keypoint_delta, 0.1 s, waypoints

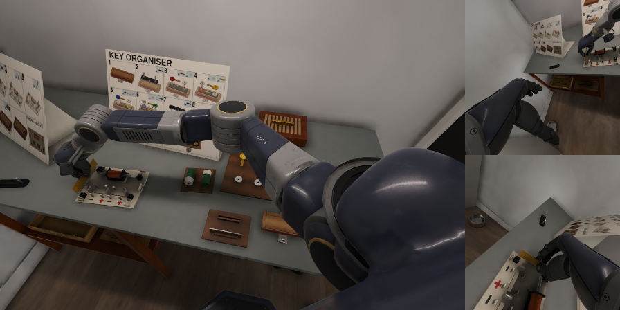R -434 508 359, -11 99 3, -99 -11 11, 0, tips 15 40 124, 23 53 125, 6 53 126, -10 42 56, -22 42 51. L -504 242 -30, 0 100 0, 56 0 -83, 96, tips 15 12 123, 21 -106 124, 4 -106 125, -13 -107 122, -28 -104 102. Base. Head -34 50. Camera 566, 0 76 65, 100 0 0

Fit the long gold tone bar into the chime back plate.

R503506500496501501496500501t501510497i499495498m499495497r500500500l501499501 L501499500500501500500501500 B500500500 E501500
